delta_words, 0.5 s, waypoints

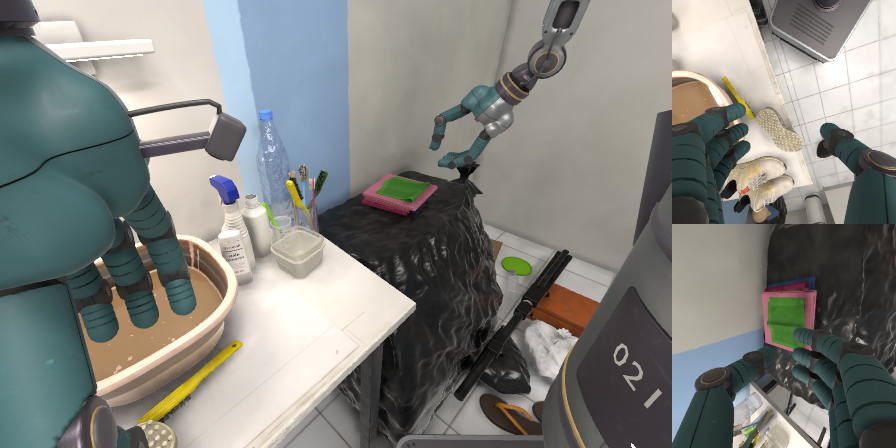R 338 368 989, -49 79 37, 63 62 -47, 29, tips 0 -30 232, 37 28 235, 0 27 234, -37 27 234. L -172 232 149, 0 100 0, 42 0 -91, 126, tips 0 78 232, 37 -76 235, 0 -76 235, -37 -76 235. Camera 519, -2 54 84, 100 4 0

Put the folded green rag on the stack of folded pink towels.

R right 3 up 25 near 2 tipnear 2 tipright 2 open 1t500500500i500500500m500500500r500500500 L right 0 tipaway 0 open 1t500500500i500500500m500500500r500500500
